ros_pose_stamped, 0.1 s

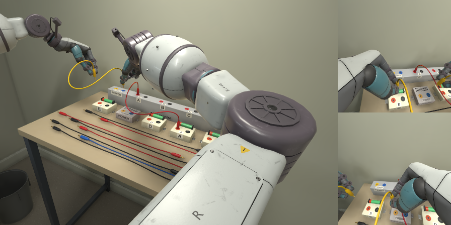R 914 141 199, 2 60 -80, 100 -8 -4, 0, tips 19 44 153, 24 70 156, 9 56 78. L 917 321 198, 1 -61 -79, -99 -9 5, 0, tips 19 -46 153, 24 -72 156, 9 -56 78. Base. Camera 260 -314 483, 82 30 -48, 40 -91 11
right_pose: {position: {x: 0.9145, y: 0.1412, z: 0.1993}, orientation: {x: -0.702, y: -0.638, z: -0.220, w: 0.229}}
right_gripper: {position: 0.0000}
right_thumb: {thumb_x: 0.0188, thumb_y: 0.0442, thumb_z: 0.1529}
right_index: {index_x: 0.0242, index_y: 0.0698, index_z: 0.1557}
right_middle: {middle_x: 0.0089, middle_y: 0.0559, middle_z: 0.0779}
left_pose: {position: {x: 0.9166, y: 0.3215, z: 0.1980}, orientation: {x: 0.704, y: -0.633, z: 0.220, w: 0.236}}
left_gripper: {position: 0.0000}
left_thumb: {thumb_x: 0.0186, thumb_y: -0.0460, thumb_z: 0.1532}
left_index: {index_x: 0.0244, index_y: -0.0717, index_z: 0.1557}
left_middle: {middle_x: 0.0086, middle_y: -0.0561, middle_z: 0.0783}
base: {forward: 0.0000, left: 0.0000, turn_left: 0.000}

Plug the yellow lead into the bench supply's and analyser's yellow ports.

right_pose: {position: {x: 0.9148, y: 0.1410, z: 0.1995}, orientation: {x: -0.702, y: -0.637, z: -0.220, w: 0.229}}
right_gripper: {position: 0.0005}
right_thumb: {thumb_x: 0.0216, thumb_y: 0.0526, thumb_z: 0.1507}
right_index: {index_x: 0.0257, index_y: 0.0611, index_z: 0.1534}
right_middle: {middle_x: 0.0088, middle_y: 0.0559, middle_z: 0.0778}
left_thumb: {thumb_x: 0.0212, thumb_y: -0.0548, thumb_z: 0.1509}
left_index: {index_x: 0.0257, index_y: -0.0625, index_z: 0.1538}
left_middle: {middle_x: 0.0086, middle_y: -0.0555, middle_z: 0.0786}
base: {forward: 0.0001, left: 0.0000, turn_left: 0.000}
